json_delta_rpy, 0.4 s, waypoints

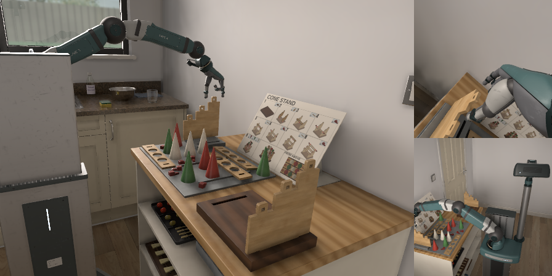R 80 -754 236, 0 0 -100, 0 -100 0, 52, tips 14 1 125, 15 92 126, 6 44 74. Base. Camera -1148 -47 473, 83 -46 -31, -47 -88 4

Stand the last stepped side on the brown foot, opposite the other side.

{"arm": {"position": {"x": 1.8, "y": 1.0, "z": -31.3}, "thumb": {"thumb_x": 0.1, "thumb_y": 0.3, "thumb_z": 0.0}, "index": {"index_x": 0.1, "index_y": 0.9, "index_z": 0.1}, "middle": {"middle_x": 0.0, "middle_y": 0.0, "middle_z": 0.1}}, "base": {"forward": 0.1, "left": 0.0, "turn_left": 0.0}}
